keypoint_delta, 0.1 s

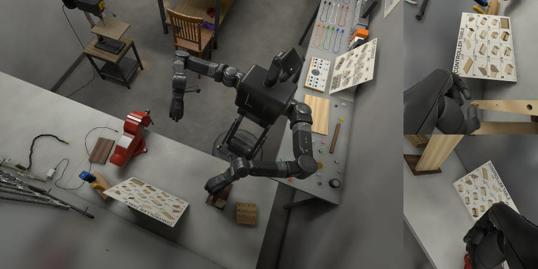R -141 1049 569, -17 98 0, 0 0 -100, 0, tips 21 44 80, 18 47 124, 6 44 74, -10 40 66, -23 39 60. L 57 1082 161, -4 92 -40, 99 10 14, 4, tips 17 -33 107, 18 -61 108, 6 -43 73, -10 -41 64, -22 -40 58. Base. Camera 1380, -1 91 41, 100 1 0

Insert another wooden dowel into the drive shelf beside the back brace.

R500500500t501499500i500501501m500500500r500500500l500500500 L501495499495499499504500501t500500500i500500500m500500501r500500501l501500502 B500500500
